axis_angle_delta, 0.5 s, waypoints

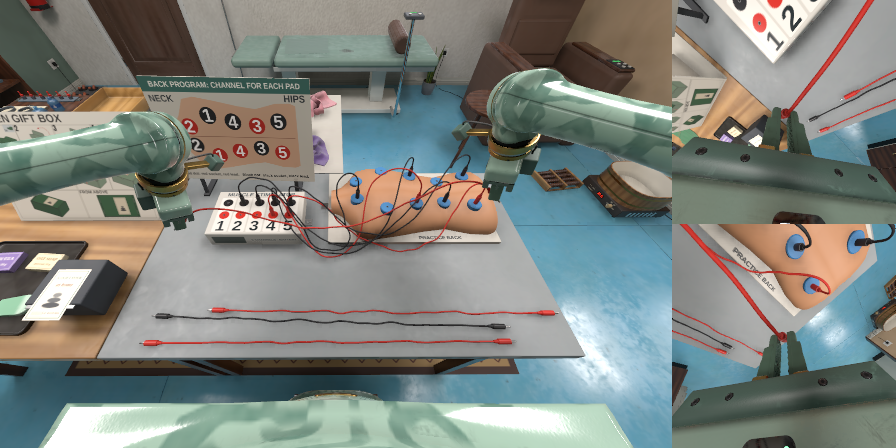R 500 -336 223, 7 -32 -94, 86 -47 22, 11. L 444 324 194, 7 33 -94, -84 -49 -24, 10. Base. Head 0 53. Camera 131 0 594, 61 0 -79, 0 -100 0

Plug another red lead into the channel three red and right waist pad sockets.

right position: 14.2 1.9 1.2; rotation: 0.74 -0.47 -0.48 33.6; gripper: 0.0
left position: 8.9 -7.0 1.6; rotation: -0.73 -0.49 0.47 33.4; gripper: 0.0
base: 0.0 0.0 0.0
